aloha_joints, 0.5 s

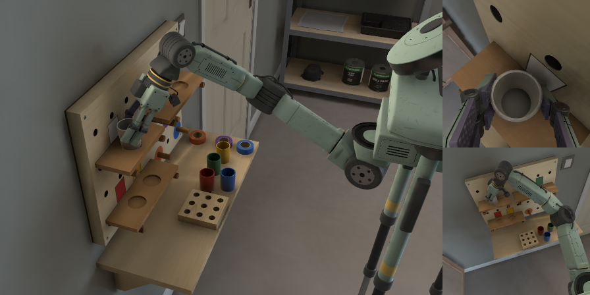R joints 12 111 -59 63 89 -91 11, 838 288 405, 42 41 -81, 71 -71 1, 50. Torso joints 563. Base. Camera 311 1156 1100, 24 -76 -60, -95 -31 2
[0.217, 1.940, -1.036, 1.096, 1.552, -1.586, 0.188, 0.42, 0.563, 0.000, 0.000, 0.000]

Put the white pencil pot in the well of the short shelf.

[0.317, 1.869, -0.993, 1.289, 1.509, -1.478, 0.261, 0.37, 0.563, 0.000, 0.000, 0.000]
